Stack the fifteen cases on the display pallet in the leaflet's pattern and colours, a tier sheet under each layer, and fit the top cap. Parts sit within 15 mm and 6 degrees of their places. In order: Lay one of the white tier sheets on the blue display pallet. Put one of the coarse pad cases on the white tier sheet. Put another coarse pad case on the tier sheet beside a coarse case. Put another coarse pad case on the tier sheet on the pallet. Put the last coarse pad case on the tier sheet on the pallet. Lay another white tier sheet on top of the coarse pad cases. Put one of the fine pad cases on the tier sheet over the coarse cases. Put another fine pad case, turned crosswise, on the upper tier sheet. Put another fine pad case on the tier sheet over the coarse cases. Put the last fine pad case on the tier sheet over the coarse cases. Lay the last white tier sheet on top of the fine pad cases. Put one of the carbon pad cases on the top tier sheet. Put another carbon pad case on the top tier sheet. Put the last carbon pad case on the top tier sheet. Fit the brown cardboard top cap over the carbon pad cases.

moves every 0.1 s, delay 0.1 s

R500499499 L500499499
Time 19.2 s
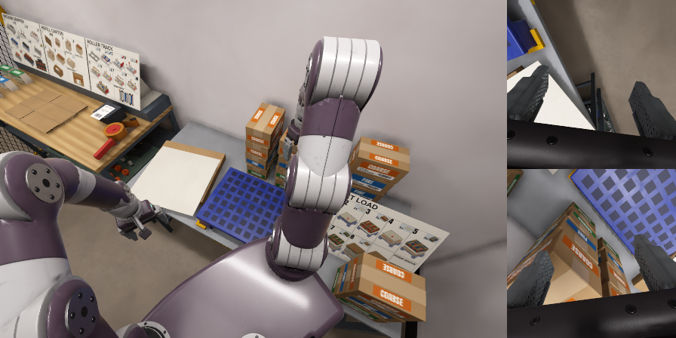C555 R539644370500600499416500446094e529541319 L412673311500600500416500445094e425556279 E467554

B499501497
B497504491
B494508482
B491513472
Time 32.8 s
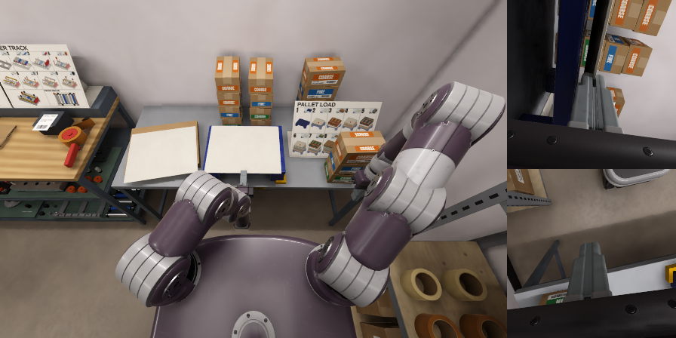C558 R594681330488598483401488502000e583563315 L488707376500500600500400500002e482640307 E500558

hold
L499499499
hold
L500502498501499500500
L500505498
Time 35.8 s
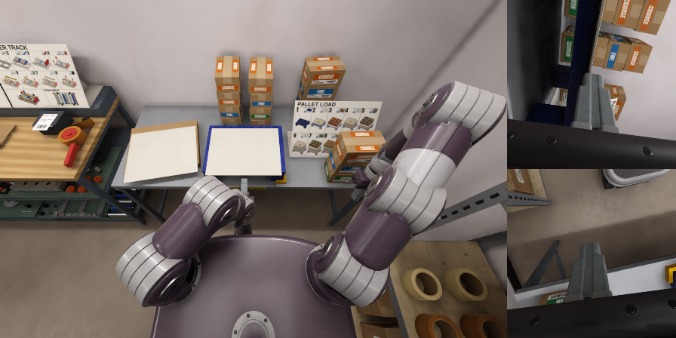C558 R594681330488598483401488502000e583562315 L488710367499500600500400500000e486642305 E500558

L499498511
L500498512
L499499512
L499499512
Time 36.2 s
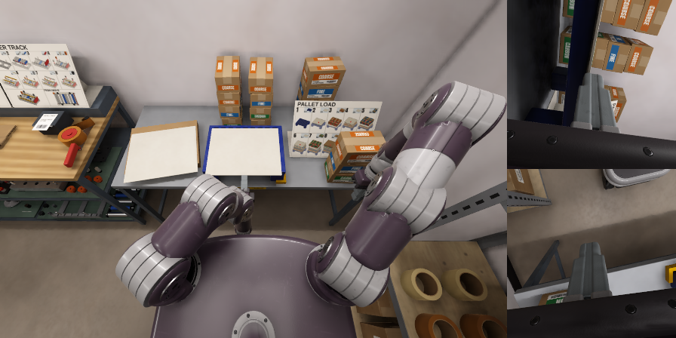C558 R594681330488598483401488502000e583562315 L488709372499500600500400500000e484641308 E500558

L499499512
L500498509
L499493500
L499487492
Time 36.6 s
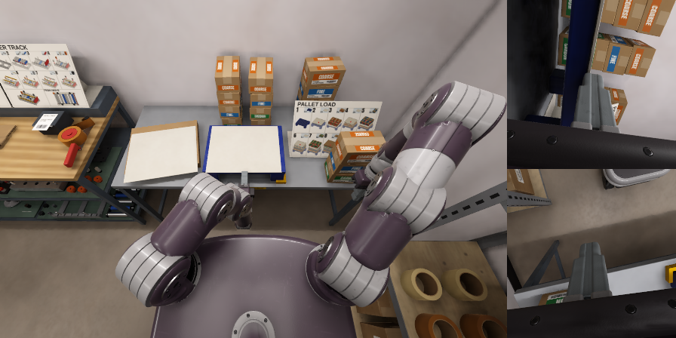C558 R594681330488598483401488502000e583562315 L488709377499500600500400500000e484640309 E500558

L499481490
L499477493
L500483497
hold
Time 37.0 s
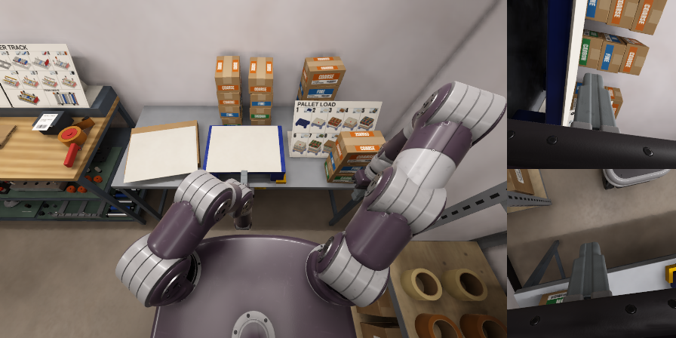C558 R594681330488598483401488502000e583562315 L488701374499500600500400500000e485632310 E500558

hold
hold
R492496505502500501500 L497497501497500500500
R484493511504500501500 L494495504494500500500
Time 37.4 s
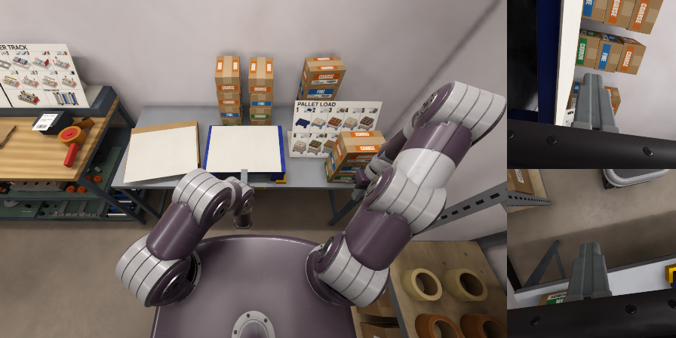C558 R594681330488598483401488502000e583562315 L488700374499500600500400500000e485632309 E500558

R474490519506499500500 L491492507491499500500
R465487526507499500500 L488489509488499499500
R460484531509500501500 L487487511486499497500
R457483533510500501500 L486486512486498496500
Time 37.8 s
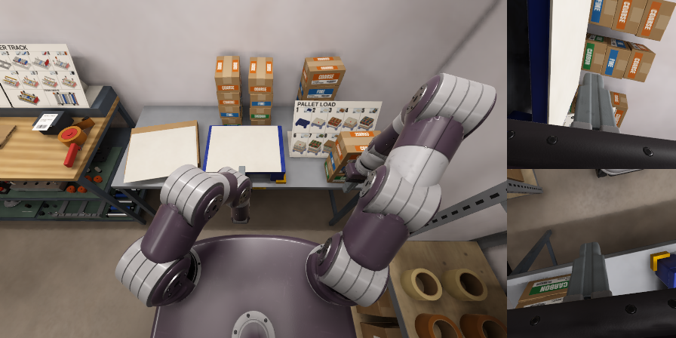C558 R582676340488599492401488500000e572557317 L484697377498516599499401516000e481617314 E500558

R456483534510499501500 L486485512486497494500
R455483534510499501500 L485484512487497493500
R455482535511500502500 L485484513488496491500
R455482535511500502500 L485483513489495490500
